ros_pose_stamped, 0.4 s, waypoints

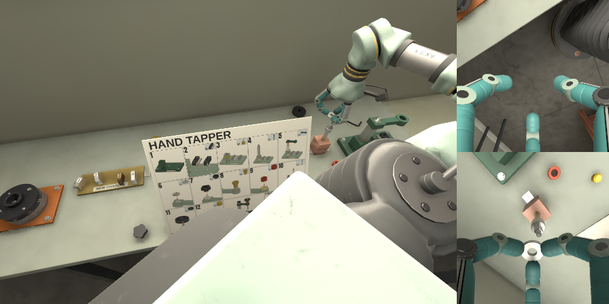R 226 -625 166, 1 0 -100, 20 98 0, 21, tips 0 -20 132, 17 9 132, -15 9 132. L 375 286 319, 0 0 -100, -51 -86 0, 59, tips 0 37 146, 32 -18 147, -33 -19 147. Base. Head -42 54. Camera 78 -50 651, 44 -39 -81, -67 -74 0
right_pose: {position: {x: 0.2263, y: -0.6250, z: 0.1657}, orientation: {x: 0.098, y: 0.995, z: -0.001, w: 0.007}}
right_gripper: {position: 0.0214}
right_thumb: {thumb_x: 0.0000, thumb_y: -0.0198, thumb_z: 0.1320}
right_index: {index_x: 0.0165, index_y: 0.0092, index_z: 0.1317}
right_middle: {middle_x: -0.0150, middle_y: 0.0087, middle_z: 0.1319}
left_pose: {position: {x: 0.3754, y: 0.2856, z: 0.3189}, orientation: {x: 0.964, y: -0.266, z: 0.000, w: 0.002}}
left_gripper: {position: 0.0589}
left_thumb: {thumb_x: 0.0000, thumb_y: 0.0372, thumb_z: 0.1463}
left_index: {index_x: 0.0324, index_y: -0.0185, index_z: 0.1466}
left_middle: {middle_x: -0.0327, middle_y: -0.0191, middle_z: 0.1467}
base: {forward: 0.0000, left: 0.0000, turn_left: 0.000}
head: {pan: -0.731, tilt: 0.942}

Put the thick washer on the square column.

right_pose: {position: {x: 0.1450, y: -0.6931, z: 0.1907}, orientation: {x: 0.099, y: 0.995, z: -0.002, w: 0.004}}
right_gripper: {position: 0.0072}
right_thumb: {thumb_x: 0.0000, thumb_y: -0.0176, thumb_z: 0.1309}
right_index: {index_x: 0.0135, index_y: 0.0052, index_z: 0.1287}
right_middle: {middle_x: -0.0118, middle_y: 0.0062, middle_z: 0.1301}
left_pose: {position: {x: 0.3756, y: 0.2864, z: 0.3190}, orientation: {x: 0.964, y: -0.266, z: 0.001, w: 0.002}}
left_thumb: {thumb_x: 0.0000, thumb_y: 0.0373, thumb_z: 0.1462}
left_index: {index_x: 0.0325, index_y: -0.0185, index_z: 0.1465}
left_middle: {middle_x: -0.0323, middle_y: -0.0191, middle_z: 0.1466}
base: {forward: -0.0001, left: 0.0002, turn_left: 0.000}
head: {pan: -0.726, tilt: 0.942}
